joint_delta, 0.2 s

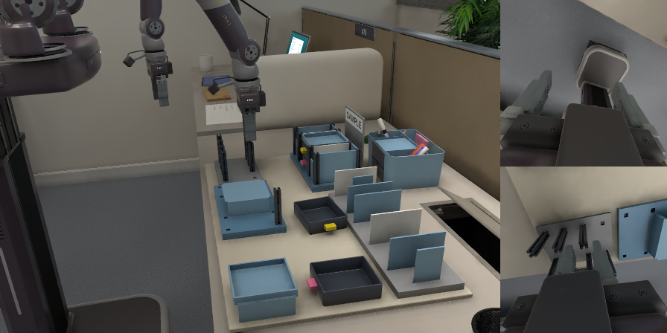R joints -17 67 12 70 0 31 20, 518 -48 130, 0 0 -100, -5 -100 0, 28. L joints 19 28 41 117 -1 -6 -9, 290 269 176, -1 0 -100, 17 -99 0, 94. Torso joints 836. Base. Camera 313 -1225 534, 16 91 -39, 98 -19 -5

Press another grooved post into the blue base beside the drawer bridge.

R500508500494500499500500
